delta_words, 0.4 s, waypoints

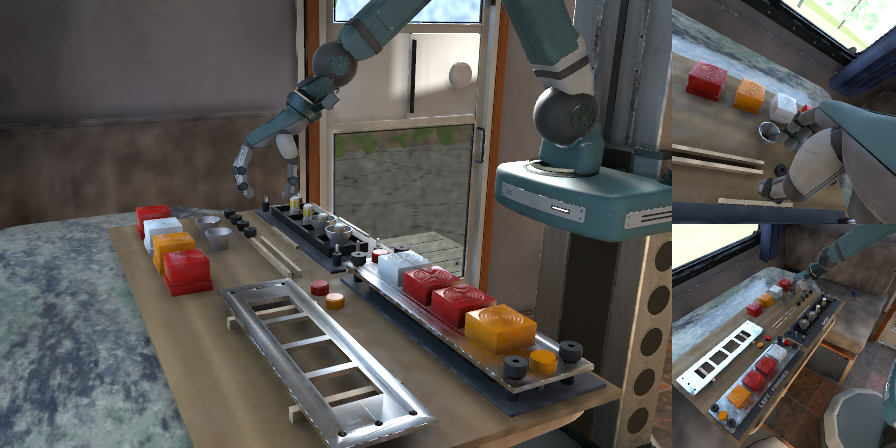R -113 256 1010, 1 99 -15, -100 1 -3, 51, tips 15 14 124, 24 80 125, 6 80 125. Base. Camera 681, 0 30 95, 100 0 0

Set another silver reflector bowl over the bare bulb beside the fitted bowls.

R left 75 down 20 near 20 tipaway 0 close 1t500501500i500499500m500499500 B500500500
